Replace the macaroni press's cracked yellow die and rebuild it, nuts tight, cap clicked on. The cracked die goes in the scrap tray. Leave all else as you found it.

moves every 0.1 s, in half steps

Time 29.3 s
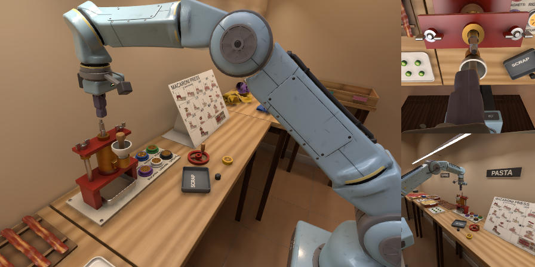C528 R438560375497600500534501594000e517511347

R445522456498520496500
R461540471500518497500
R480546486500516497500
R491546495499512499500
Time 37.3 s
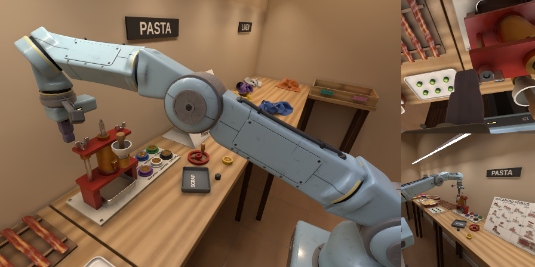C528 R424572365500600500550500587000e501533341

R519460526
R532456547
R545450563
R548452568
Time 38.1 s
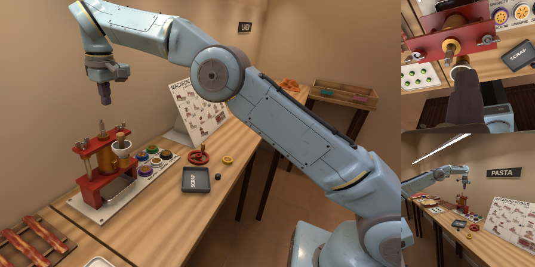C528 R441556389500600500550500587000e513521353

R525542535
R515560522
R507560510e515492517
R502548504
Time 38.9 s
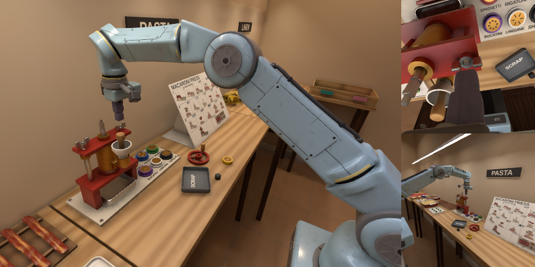C528 R445571395500600500550500587000e518517358

R503502500
R515506490
R528512480
R524520481
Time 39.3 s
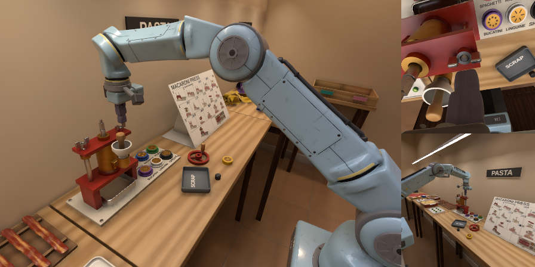C528 R448572393500600500550500587000e521512358

R511524491
R503518508
R505504521
R501500528
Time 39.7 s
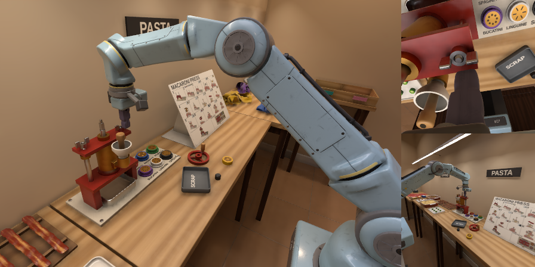C528 R450575394500600500550500587000e523512358

R496502527
R488502522
R481500520
R473500516
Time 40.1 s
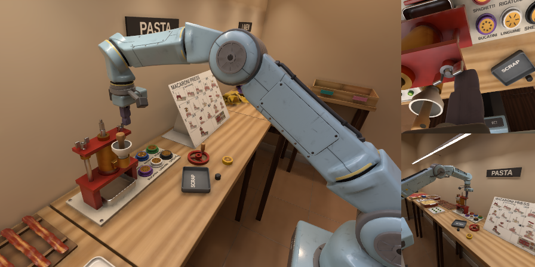C528 R448575398500600500550500587000e520517361

R469500506
R466500487
R465500473
R478500459
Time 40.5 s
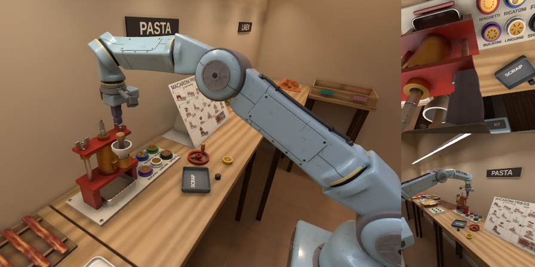C528 R441575397500600500550500587000e514525359

R493500449
R520498458
R540498475
R548498499
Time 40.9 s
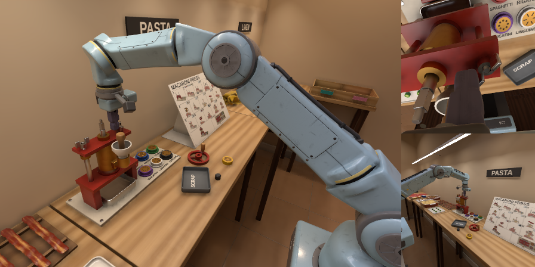C528 R444576389500600500550500587000e518515356

R542498523
R524500542
R505500549
R478500543
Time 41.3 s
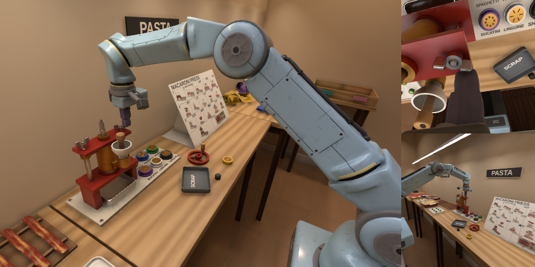C528 R449575396500600500550500587000e522513359

R460502528
R453502503
R458502474
R475498457
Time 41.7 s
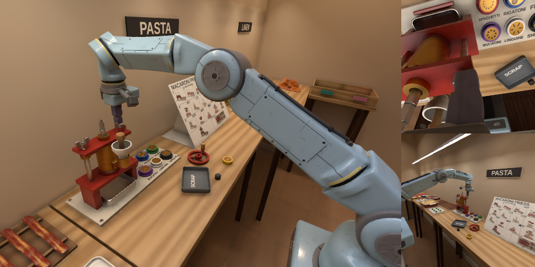C528 R441575397500600500550500587000e514525359

R493498449
R520498458
R539498474
R547498497
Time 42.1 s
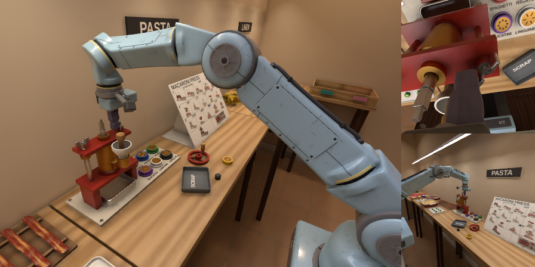C528 R444575389500600500550500587000e518515355

R542498523e536472518
R524500542
R507500551
R481500543
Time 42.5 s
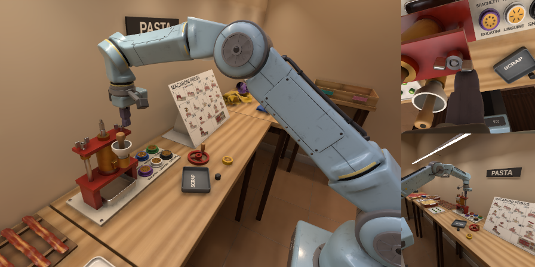C528 R449575396500600500550500587000e522513360

R461502526
R453502503
R458502477
R475498457
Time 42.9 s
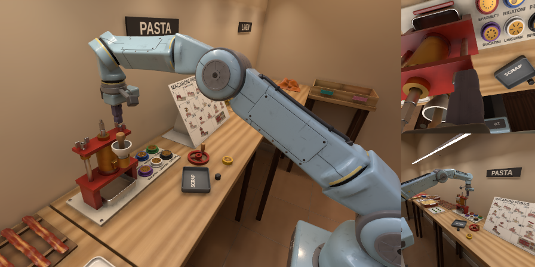C528 R441575398500600500550500587000e514525360

R490498449
R517498456
R539500474
R548498499
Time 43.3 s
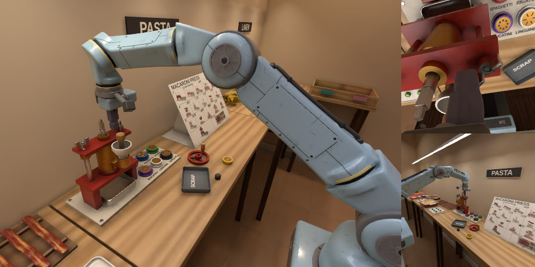C528 R444575389500600500550500587000e518515356

R543498522
R525500540
R508500549
R481500546
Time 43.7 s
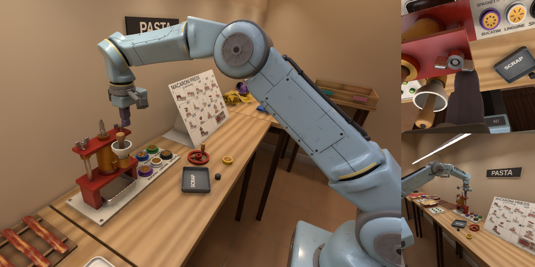C528 R449575396500600500550500587000e522513359

R461500529
R453502503
R457502478
R474498458
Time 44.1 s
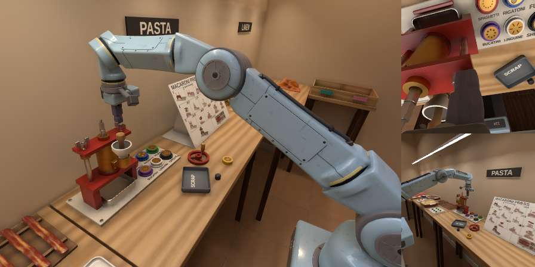C528 R442575398500600500550500587000e514525360

R490500449
R517498456
R538498472
R547498495
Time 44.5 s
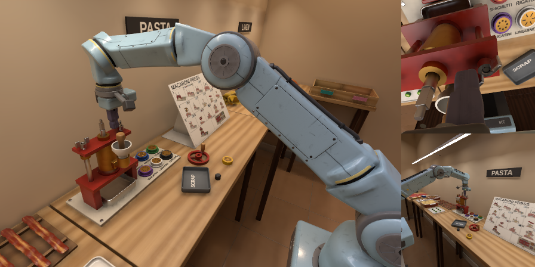C528 R443575389500600500550500587000e518515356

R544498520
R528500540
R508500549
R481500543
